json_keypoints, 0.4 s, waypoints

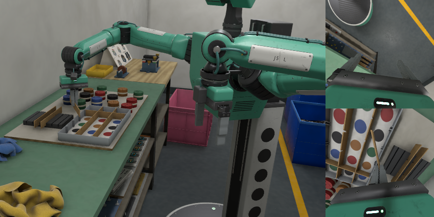R 628 -269 107, 0 0 -100, 99 12 0, 2. L 356 466 268, 0 0 -100, 0 100 0, 110. Base. Camera 726 1153 594, -32 -89 -34, -95 32 5
{"right": {"points": [627.7, -268.4, 226.9, 617.0, -270.3, 106.9, 638.7, -267.6, 106.9]}, "left": {"points": [356.8, 466.6, 388.1, 356.4, 531.4, 268.0, 356.5, 401.4, 268.2]}, "base": [0.0, 0.0, 0.000]}

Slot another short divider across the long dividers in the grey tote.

{"right": {"points": [582.0, -254.4, 226.8, 573.4, -260.4, 106.8, 590.2, -249.6, 106.7]}, "left": {"points": [356.9, 466.4, 388.0, 356.6, 531.3, 267.9, 356.6, 401.3, 268.0]}, "base": [-0.1, -0.2, 0.000]}
